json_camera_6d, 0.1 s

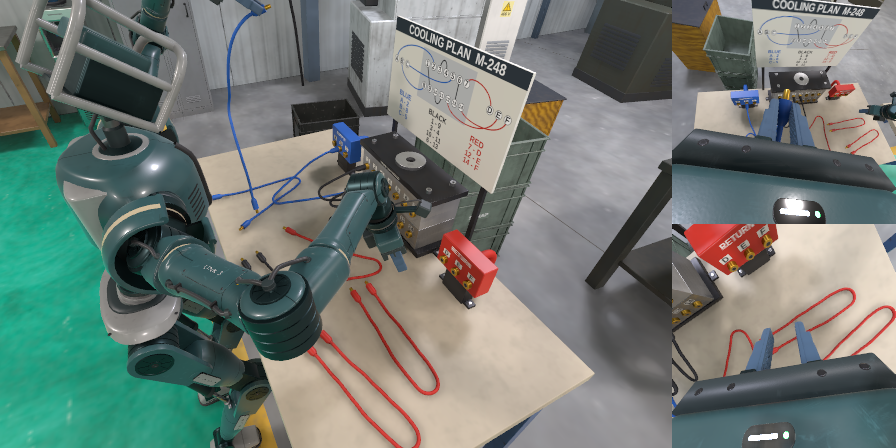R 135 76 802, 38 66 65, 13 66 -74, 31. L -188 -517 890, 80 35 48, 13 68 -72, 16. Base. Camera 808, 1 -75 -67
{"right": {"position": [0.135, 0.076, 0.802], "rotation": [0.917, -0.363, -0.165, 0.127, 0.658, -0.742], "gripper": 0.031}, "left": {"position": [-0.188, -0.517, 0.890], "rotation": [0.581, -0.643, -0.499, 0.132, 0.680, -0.721], "gripper": 0.016}, "base": [0.000, 0.000, 0.000]}

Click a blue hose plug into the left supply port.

{"right": {"position": [0.135, 0.076, 0.802], "rotation": [0.917, -0.363, -0.165, 0.127, 0.658, -0.742], "gripper": 0.031}, "left": {"position": [-0.186, -0.512, 0.900], "rotation": [0.585, -0.642, -0.495, 0.136, 0.680, -0.721], "gripper": 0.000}, "base": [0.000, 0.000, 0.000]}
